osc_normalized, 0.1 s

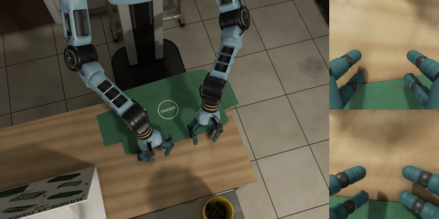R 648 -99 13, 46 25 -85, 7 -97 -24, 40, tips 19 -28 112, 19 28 112, -19 27 112, -19 -28 112. L 628 74 33, 49 -23 -84, -4 -97 25, 59, tips 19 38 132, 19 -38 131, -19 -37 131, -19 38 131. Base. Camera 901 -149 1165, -34 9 -93, 27 96 0

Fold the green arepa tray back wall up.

[-0.035, 0.004, 0.000, -0.022, 0.019, 0.100, 0.29, 0.000, 0.000, 0.000, 0.000, 0.000, 0.000, 0.000, 0.007, 0.002, 0.000, 0.000, 0.000, -0.025, -0.010, -0.001, 0.008, 0.003, -0.043, -0.06, 0.000, 0.000, 0.000, 0.000, 0.000, 0.000, 0.000, 0.000, 0.000, 0.000, 0.000, 0.000, 0.000, 0.000, 0.000]
